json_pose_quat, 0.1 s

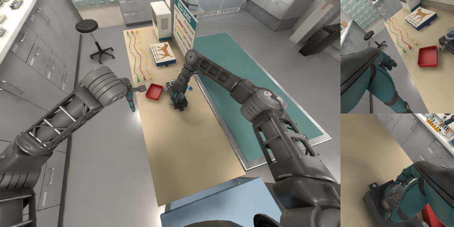R 595 -188 64, 1 0 -100, -50 86 0, 60, tips 16 9 125, 24 84 126, 7 84 125, -10 42 57. L 548 62 213, 0 0 -100, -100 0 0, 96, tips 15 12 123, 21 -106 124, 4 -106 125, -13 -107 122. Camera 221 -18 623, 44 -13 -89, -29 -96 0
{"right": {"position": [0.595, -0.188, 0.064], "rotation": [0.004, -0.261, 0.965, 0.001], "gripper": 0.060, "thumb": [0.016, 0.009, 0.125], "index": [0.024, 0.084, 0.126], "middle": [0.007, 0.084, 0.125], "ring": [-0.010, 0.042, 0.057]}, "left": {"position": [0.548, 0.062, 0.213], "rotation": [0.000, -0.707, 0.707, 0.000], "gripper": 0.096, "thumb": [0.015, 0.012, 0.123], "index": [0.021, -0.106, 0.124], "middle": [0.004, -0.106, 0.125], "ring": [-0.013, -0.107, 0.122]}}

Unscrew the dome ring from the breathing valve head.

{"right": {"position": [0.595, -0.188, 0.063], "rotation": [0.003, -0.261, 0.965, 0.001], "gripper": 0.063, "thumb": [0.015, 0.008, 0.125], "index": [0.024, 0.086, 0.126], "middle": [0.007, 0.085, 0.125], "ring": [-0.010, 0.040, 0.063]}}
